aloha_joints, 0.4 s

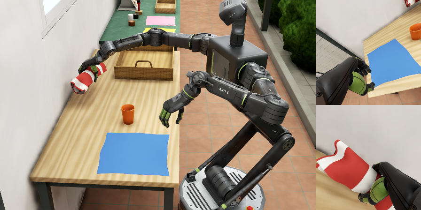R joints 86 51 -87 67 52 -63 59, 659 -450 115, 9 -6 -99, 83 -55 11, 61, tips 19 6 124, 20 83 125, 4 81 126, -13 83 122, -27 87 110. L joints 105 69 -90 123 77 -71 45, 454 242 205, 0 -1 -100, -98 22 0, 30, tips 15 -25 124, 21 -70 126, 4 -70 125, -12 -70 122, -28 -72 109. Torso joints 357. Base. Camera 992 1442 1061, -32 -80 -51, -93 36 1
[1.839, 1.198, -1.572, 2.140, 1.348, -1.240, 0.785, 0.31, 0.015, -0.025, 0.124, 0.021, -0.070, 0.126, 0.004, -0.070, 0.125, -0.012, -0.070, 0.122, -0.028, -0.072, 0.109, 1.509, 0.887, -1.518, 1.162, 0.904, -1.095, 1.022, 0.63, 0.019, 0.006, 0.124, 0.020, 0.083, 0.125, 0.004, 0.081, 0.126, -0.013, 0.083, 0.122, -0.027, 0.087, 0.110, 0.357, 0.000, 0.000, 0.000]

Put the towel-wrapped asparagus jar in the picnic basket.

[1.837, 1.200, -1.573, 2.142, 1.345, -1.238, 0.786, 0.31, 0.015, -0.024, 0.124, 0.021, -0.070, 0.125, 0.004, -0.070, 0.125, -0.013, -0.069, 0.122, -0.028, -0.071, 0.109, 1.647, 1.023, -1.481, 1.278, 1.000, -1.225, 0.885, 0.47, 0.018, 0.048, 0.115, 0.021, 0.059, 0.121, 0.005, 0.068, 0.123, -0.012, 0.077, 0.122, -0.027, 0.089, 0.109, 0.358, 0.000, 0.000, 0.000]
